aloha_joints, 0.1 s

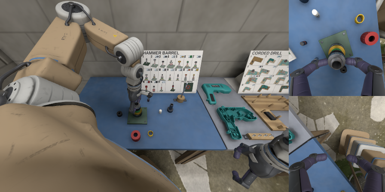R joints 112 18 -114 114 -66 11 -3, 342 -158 100, 0 0 -100, -99 -12 0, 46, tips 0 -32 130, 0 31 131. L joints 118 49 -120 136 -71 5 -163, 282 304 100, 0 0 -100, -91 -41 0, 38, tips 0 27 130, 0 -27 130. Torso joints 523. Base. Head 43 48. Camera 78 55 541, 49 46 -74, 68 -74 0
[2.054, 0.862, -2.099, 2.378, -1.241, 0.088, -2.838, 0.30, 0.000, 0.027, 0.130, 0.000, -0.027, 0.130, 1.956, 0.307, -1.993, 1.985, -1.152, 0.201, -0.047, 0.36, 0.000, -0.032, 0.130, 0.000, 0.031, 0.131, 0.523, 0.000, 0.000, 0.000, 0.744, 0.832]

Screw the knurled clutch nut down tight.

[2.050, 0.866, -2.090, 2.376, -1.248, 0.090, -2.676, 0.34, 0.000, 0.030, 0.130, 0.000, -0.029, 0.130, 1.956, 0.307, -1.994, 1.984, -1.152, 0.201, -0.048, 0.36, 0.000, -0.031, 0.130, 0.000, 0.031, 0.130, 0.523, 0.000, 0.000, 0.000, 0.742, 0.833]
